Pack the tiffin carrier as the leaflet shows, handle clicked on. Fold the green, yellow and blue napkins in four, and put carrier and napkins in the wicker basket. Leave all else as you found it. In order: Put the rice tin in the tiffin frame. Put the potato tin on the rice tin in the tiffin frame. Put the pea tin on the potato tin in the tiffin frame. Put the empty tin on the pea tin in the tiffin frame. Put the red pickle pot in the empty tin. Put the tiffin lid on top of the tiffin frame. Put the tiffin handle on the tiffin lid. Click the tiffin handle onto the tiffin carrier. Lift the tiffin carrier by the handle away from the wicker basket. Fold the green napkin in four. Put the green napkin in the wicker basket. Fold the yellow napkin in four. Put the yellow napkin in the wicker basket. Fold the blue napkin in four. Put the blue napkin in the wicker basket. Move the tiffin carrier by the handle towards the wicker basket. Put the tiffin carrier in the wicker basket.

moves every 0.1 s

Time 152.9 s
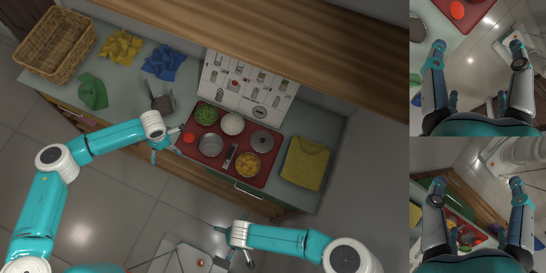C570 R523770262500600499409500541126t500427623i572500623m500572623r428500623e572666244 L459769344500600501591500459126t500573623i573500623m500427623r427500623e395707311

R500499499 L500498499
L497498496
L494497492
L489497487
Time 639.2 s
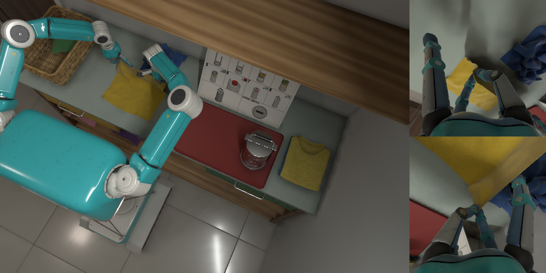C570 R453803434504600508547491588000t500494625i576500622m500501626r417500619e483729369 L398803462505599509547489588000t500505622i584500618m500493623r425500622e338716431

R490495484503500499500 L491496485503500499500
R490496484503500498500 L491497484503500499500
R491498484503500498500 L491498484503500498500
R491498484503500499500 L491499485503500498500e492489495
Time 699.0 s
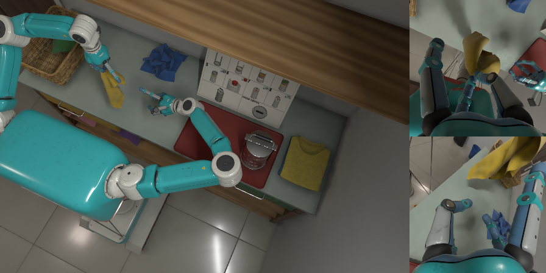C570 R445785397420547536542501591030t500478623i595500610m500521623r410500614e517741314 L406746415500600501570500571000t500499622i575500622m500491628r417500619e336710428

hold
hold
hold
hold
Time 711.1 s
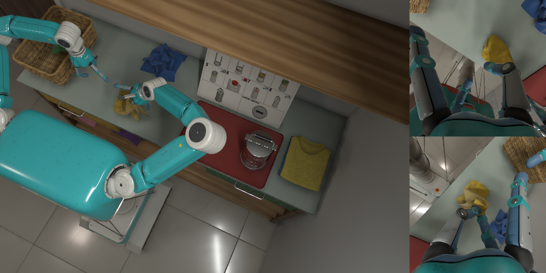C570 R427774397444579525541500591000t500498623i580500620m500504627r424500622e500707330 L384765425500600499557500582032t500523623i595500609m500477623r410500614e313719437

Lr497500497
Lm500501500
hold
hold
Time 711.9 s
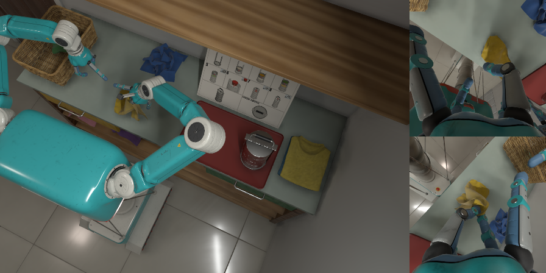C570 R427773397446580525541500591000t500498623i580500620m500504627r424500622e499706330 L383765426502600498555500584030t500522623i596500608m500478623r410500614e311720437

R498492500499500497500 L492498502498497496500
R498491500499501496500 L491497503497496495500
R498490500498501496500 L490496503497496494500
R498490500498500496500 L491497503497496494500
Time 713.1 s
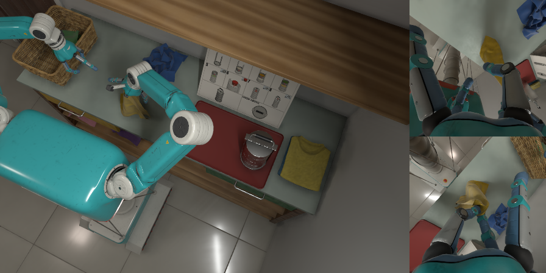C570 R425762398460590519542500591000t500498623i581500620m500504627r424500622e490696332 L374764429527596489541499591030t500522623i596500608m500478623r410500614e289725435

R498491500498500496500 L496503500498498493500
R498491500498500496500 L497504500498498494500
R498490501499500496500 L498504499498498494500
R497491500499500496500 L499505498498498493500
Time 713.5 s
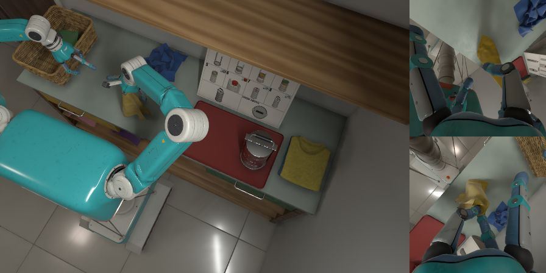C570 R425759399465592517542499591000t500498623i581500620m500504627r424500622e487693333 L373767429537592486538499593030t500522623i596500608m500478623r410500614e283728433

R497491501498500496500 L499506498498498493500
R497490501498500497500 L498506498498499493500
R497490501499500497500 L498505499498499493500
R496491500499500496500 L499505498498498494500
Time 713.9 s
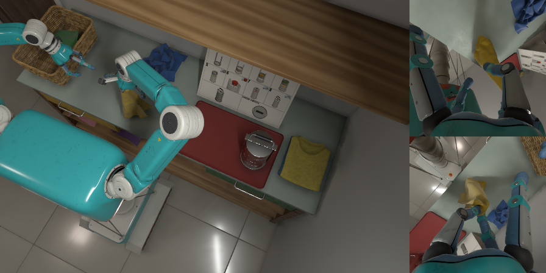C570 R424756399470594514542500591000t500498623i581500620m500504627r424500622e483691335 L373769429546587484536498593030t500522623i596500608m500478623r410500614e277731431

R496491501498500496500 L499505498498498494500
R496491501498500496500 L498506498498498493500
R496491501498500496500 L498506499498498493500
R495491501498500496500 L499505498498499493500
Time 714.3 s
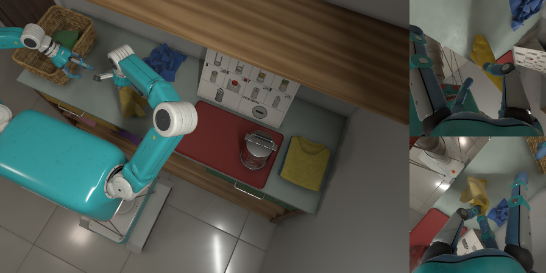C570 R422752400476596511542500591000t500498623i581500620m500504627r424500622e479689337 L373772429555582483533497594030t500522623i596500608m500478623r410500614e272734429

R496490502499500496500 L499505498497499493500
R496491502499500496500 L499506499498498494500
R495491501499500496500e493499506 L499506498498498494500
R495491501498500497500e494501507 L499506498498498493500
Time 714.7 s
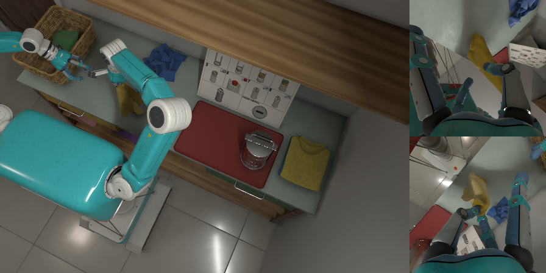C570 R420749401481598509541499591000t500498623i581500620m500504627r424500622e475688339 L373775428563575482530498595030t500522623i596500608m500478623r410500614e268737427

R496491502498501497500e492499506 L498505499498498493500
R495490502498501496500 L498505498498498493500
R494490501499500496500 L499505498498499493500
R495491501499500496500 L499506498498499494500
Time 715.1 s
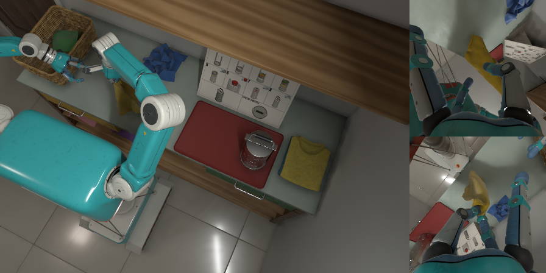C570 R418745402486599507542499591000t500498623i581500620m500504627r424500622e471687341 L372778428571568481528498596030t500522623i596500608m500478623r410500614e264739424

R496491502498500496500 L499506498498498494500
R495491502498500496500e492501508 L499506498498498493500
R494491502499500496500e494502509 L499506498498499493500
R496491502499500496500e493502508 L499506498498499493500
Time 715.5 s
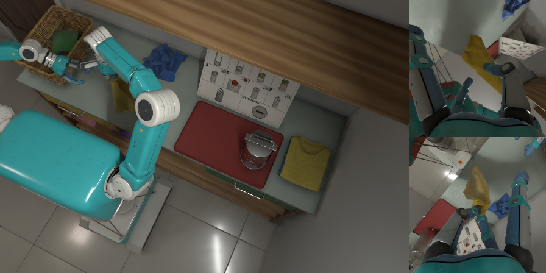C570 R417742403492600504542499591000t500498623i581500620m500504627r424500622e467687344 L372781427578560480526498597030t500522623i596500608m500478623r410500614e261742422

R496491502498500497500 L499505498497498494500
R495491501498500497500 L498505498497498494500
R495491501499500496500 L499505499498498494500
R496493501499500497500 L499505499499498495500
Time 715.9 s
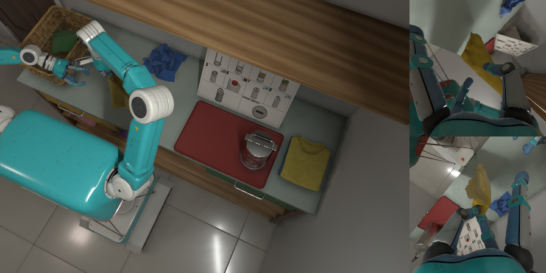C570 R415739404497600502542499591000t500498623i581500620m500504627r424500622e463686346 L372784427583552481523500597030t500522623i596500608m500478623r410500614e258745420

R497494501499500498500 L499503499499499496500
R497495501499500498500 L500502499499499496500
R498495500 L500502499
R498496499499500499500 L499501498500500498500
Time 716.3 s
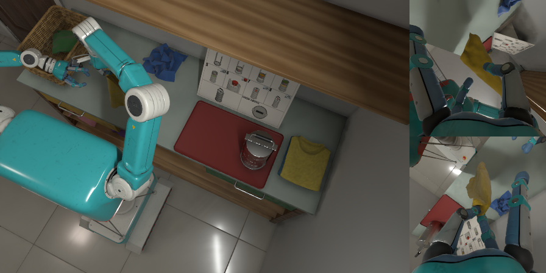C570 R414737404500600501542500591000t500498623i581500620m500504627r424500622e460686348 L372785427586548481521500598030t500522623i596500608m500478623r410500614e257747419

hold
hold
L500499500
hold
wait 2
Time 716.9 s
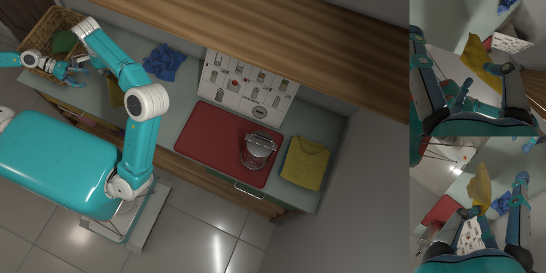C570 R414737404500600500542500591000t500498623i582500620m500504627r424500622e460686348 L372785427586547481522500598030t500522623i596500608m500478623r410500614e257747419

Le499513500
Le498520500
Re500500500 Le498521499
Le497522498
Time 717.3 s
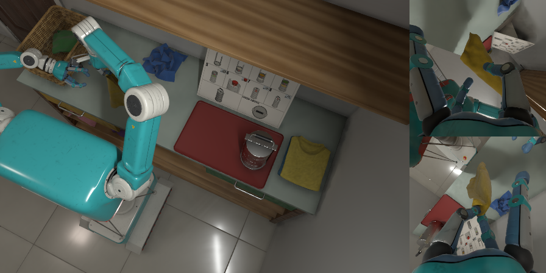C570 R414737404500600500542500591000t500498623i582500620m500504627r424500622e460686348 L372785427586547481522500598030t500522623i596500608m500478623r410500614e256754419

Le498524498
L500499499e499526498
Le501529498
L500498499e504530498
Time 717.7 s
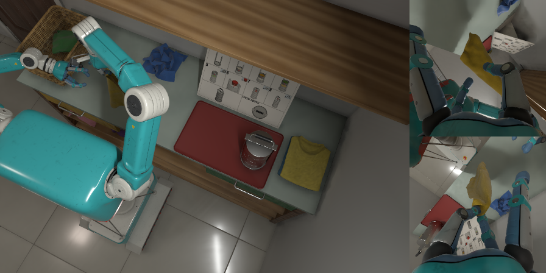C570 R414737404500600500542500591000t500498623i582500620m500504627r424500622e460686348 L372785426586547481522500598030t500522623i596500608m500478623r410500614e256765418

Le505532497
Le508535497
Le510537496
Le513538496
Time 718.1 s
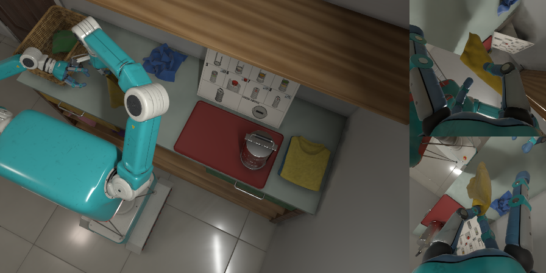C570 R414737404500600500542500591000t500498623i582500619m500504627r424500622e460686348 L372785426586547481522500598030t500522623i596500608m500478623r410500614e259780417

Le516538495
Le519538495
Le523537494
Le526537493
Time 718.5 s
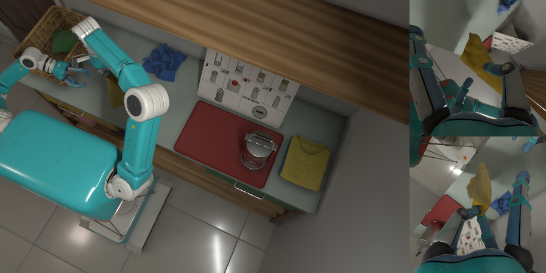C570 R414737404500600500542500591000t500498623i582500619m500504627r424500622e460686348 L372785426586547481521500598030t500522623i596500608m500478623r410500614e267796414

Le529535493
Le531533493
Le528526494
R500499500500502500500 L501498499
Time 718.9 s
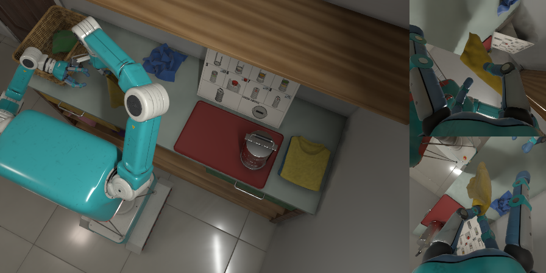C570 R414737404500600500542500591000t500498623i582500619m500504627r424500622e460686348 L372785426586547481521500598030t500522623i596500608m500478623r410500614e279810411

R501499500500504500500e503502502 L502499498500500500500
R502498499500505499500e505503503 L502499497
R503498499500507499500 L502499496500499500500
R503499500501509500500 L503500495
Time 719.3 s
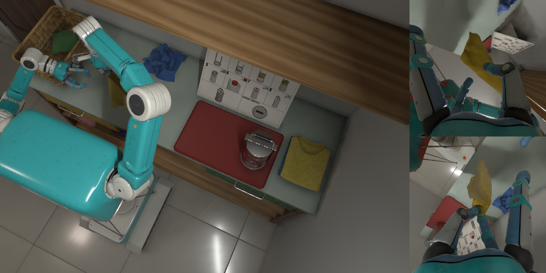C570 R415737405501600500550500587000t500498623i582500619m500504627r424500622e461687349 L373785425586547482520500598030t500522623i596500608m500478623r410500614e281810411

R503499500501510500500 L503500495500499500500
R504498499500510500500 L503499496500498500500
R504498499500510500500 L503499496
R504499500500510500500 L503500495500499500500
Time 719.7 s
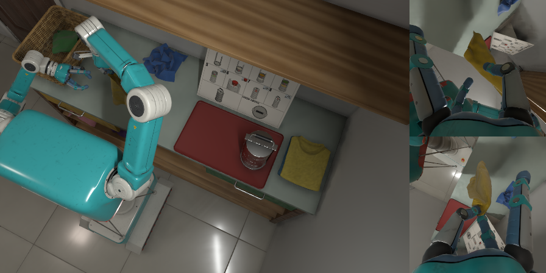C570 R417737405500600500563499578000t500498623i582500619m500504627r424500622e461686347 L374786424587547483519500598030t500522623i596500608m500478623r410500614e281811410

R504499500500510500500 L503500495500499500500
R504498499500510500500 L503500495500499500500
R504498499500510500500 L504499495500499500500
R503498499500510500500e504502501 L503499496500498500500
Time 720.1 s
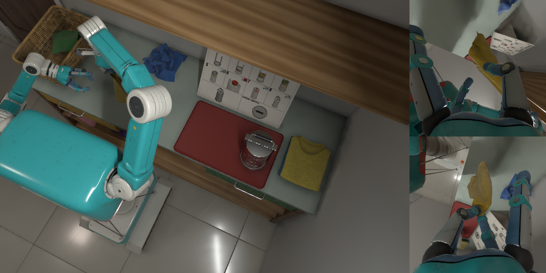C570 R419737405500600500574500568000t500498623i583500619m500504627r424500622e462686347 L376786422587547485517500599030t500522623i596500608m500478623r410500614e282812410

R503498500500510500500 L503500496
R504499500500510500500 L503500496500499500500
R504499500500510500500 L503499495500499500500
R504499499501510500500 L503499495500498500500
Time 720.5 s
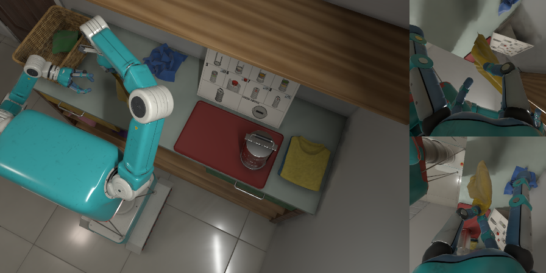C570 R420737405500600500583500556000t500498623i583500619m500504627r424500622e463686347 L377786420587547487515501599030t500522623i596500608m500478623r410500614e282812410

R504498500501510500500 L504500495
R503498500500510500500 L504500495500498500500
R503499500500510500500 L503499496
R503499499500510500500 L503499496500499500500
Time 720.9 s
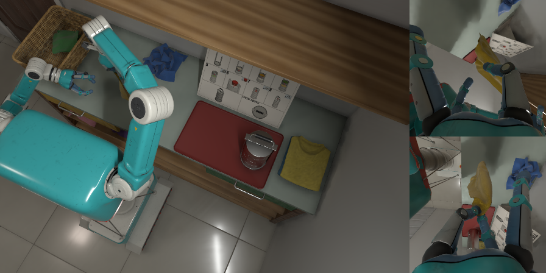C570 R422737405500600500591499542000t500498623i583500619m500504627r424500622e463685346 L379787419587547489512501599030t500522623i596500608m500478623r410500614e283813409

R504498499500510500500 L503500495500498500500
R504498500500510500500e505504502 L503500495
R504499500500510500500e507506504 L503500495500498500500
R504499500500510500500 L503500496500498500500
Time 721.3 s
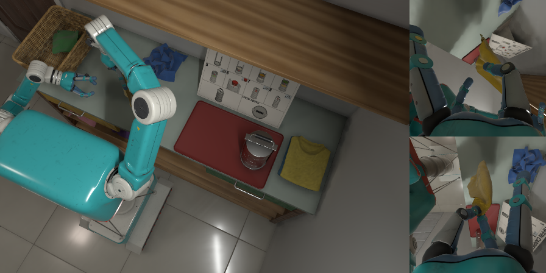C570 R424736405500600500596500528000t500498623i583500619m500504627r424500622e465686346 L380787417588547492509501600030t500522623i596500608m500478623r410500614e284814409

R504498500500510500500 L503499496500498500500
R503498499500510500500 L503499495
R504499500500510500500 L504499496501499499500e518513492
R504499500500509500500 L505499497501498499500e549532476
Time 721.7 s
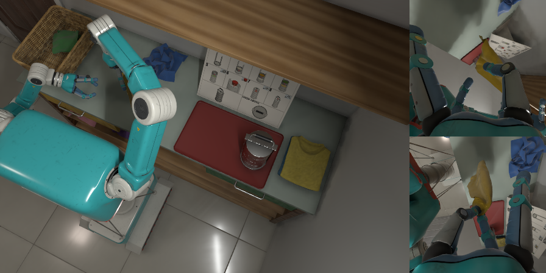C570 R426736406500600500599500514000t500498623i583500619m500504627r424500622e465686345 L382788416588547494507500600030t500522623i596500608m500478623r410500614e288817408

R504498500500509500500 L503500497500498500500e565535468
R504498499501510500500 Le543519479
R502499499501509500500
R500499499500505500500
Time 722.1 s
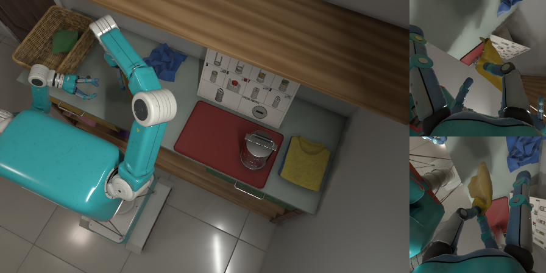C570 R427736406500600500600500501000t500498623i583500619m500504627r424500622e465685344 L382788415588547495506500600030t500522623i596500608m500478623r410500614e305826399

hold
hold
hold
hold
